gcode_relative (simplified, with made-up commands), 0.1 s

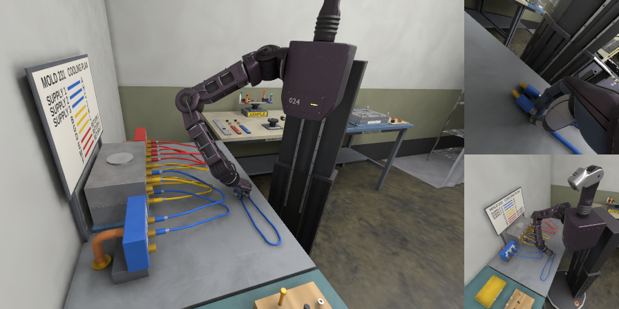R 166 -164 13, -10 -2 -99, -84 54 7, 6, tips 14 27 105, 19 46 105, 8 44 106, -8 34 54, -18 33 48. Base. Camera 821 198 572, -75 -49 -44, -57 82 7

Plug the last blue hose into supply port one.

G91 G1 X-0.2 Y0.2 Z2.0 A-0.2 B-0.1 C0.0 S0.0
M100 (thumb) 0.5 1.0 -0.6
M100 (index) -0.2 -0.9 -0.2
M100 (ring) 0.0 0.0 -1.6
M100 (little) 0.5 0.0 -1.4
